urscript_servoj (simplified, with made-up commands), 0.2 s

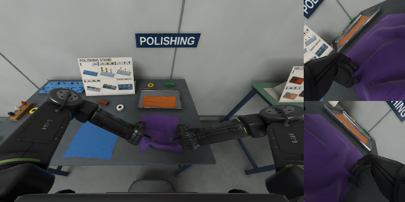R joints 76 46 -127 124 11 -71 115, 405 -166 12, 2 -1 -100, 100 -8 2, 14, tips 13 26 104, 18 51 104, 3 55 104, -10 49 102, -24 51 92. L joints 81 23 -129 115 20 -70 118, 425 53 12, 3 1 -100, -100 8 -3, 17, tips 13 -27 103, 18 -57 105, 3 -56 105, -10 -57 102, -24 -58 92. Torso joints 811. Base. Head 0 48. Camera 131 -1 629, 67 0 -74, 0 -100 0
right: servoj([1.3308, 0.7963, -2.2141, 2.1669, 0.1877, -1.2406, 1.9993])
right: rq_move(210)
right: set_thumb([0.013, 0.026, 0.104])
right: set_index([0.018, 0.051, 0.104])
right: set_middle([0.003, 0.055, 0.104])
right: set_ring([-0.010, 0.049, 0.102])
right: set_little([-0.024, 0.051, 0.092])
left: servoj([1.4151, 0.3967, -2.2542, 2.0068, 0.3415, -1.2294, 2.0651])
left: rq_move(201)
left: set_thumb([0.013, -0.027, 0.103])
left: set_index([0.018, -0.057, 0.105])
left: set_middle([0.003, -0.056, 0.105])
left: set_ring([-0.010, -0.057, 0.102])
left: set_little([-0.024, -0.058, 0.092])
set_torso([0.811])
set_base([0.000, 0.000, 0.0000])
set_head([-0.0014, 0.8376])

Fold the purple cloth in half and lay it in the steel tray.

right: servoj([1.3297, 0.7973, -2.2141, 2.1684, 0.1860, -1.2434, 2.0002])
right: rq_move(207)
right: set_thumb([0.013, 0.025, 0.104])
right: set_middle([0.003, 0.054, 0.105])
right: set_little([-0.023, 0.050, 0.092])
left: servoj([1.4151, 0.3957, -2.2532, 2.0073, 0.3440, -1.2306, 2.0644])
left: rq_move(161)
left: set_thumb([0.013, -0.017, 0.106])
left: set_index([0.018, -0.060, 0.106])
left: set_middle([0.003, -0.058, 0.105])
left: set_little([-0.023, -0.058, 0.092])
